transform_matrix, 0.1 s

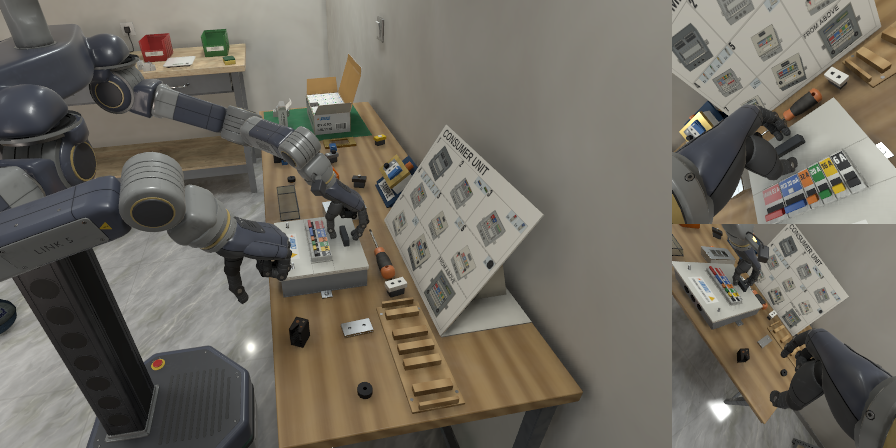R 398 -405 225, 0 0 -100, 91 42 0, 38, tips 11 9 124, 20 79 124, 6 46 63, -11 43 56, -22 42 51. L 574 -98 78, -13 0 -99, -99 -1 13, 36, tips 14 -22 125, 24 -73 126, 6 -72 125, -10 -40 66, -21 -39 59. Base. Camera 441 -902 656, 12 82 -56, 99 -16 -4
right matrix: -0.421 0.907 0.002 0.398 0.907 0.421 0.004 -0.405 0.002 0.003 -1.000 0.225; gripper: 0.038; thumb: 0.011 0.009 0.124; index: 0.020 0.079 0.124; middle: 0.006 0.046 0.063; ring: -0.011 0.043 0.056; little: -0.022 0.042 0.051
left matrix: 0.010 -0.991 -0.132 0.574 -1.000 -0.010 0.004 -0.098 -0.005 0.132 -0.991 0.078; gripper: 0.036; thumb: 0.014 -0.022 0.125; index: 0.024 -0.073 0.126; middle: 0.006 -0.072 0.125; ring: -0.010 -0.040 0.066; little: -0.021 -0.039 0.059
base: 0.000 0.000 0.000

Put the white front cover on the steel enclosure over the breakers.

right matrix: -0.421 0.907 0.002 0.399 0.907 0.421 0.003 -0.405 0.002 0.003 -1.000 0.225; thumb: 0.010 0.009 0.124
left matrix: 0.010 -0.990 -0.141 0.574 -1.000 -0.011 0.009 -0.097 -0.010 0.141 -0.990 0.081; gripper: 0.042; thumb: 0.015 -0.018 0.125; index: 0.025 -0.080 0.126; middle: 0.006 -0.075 0.125; little: -0.021 -0.039 0.060
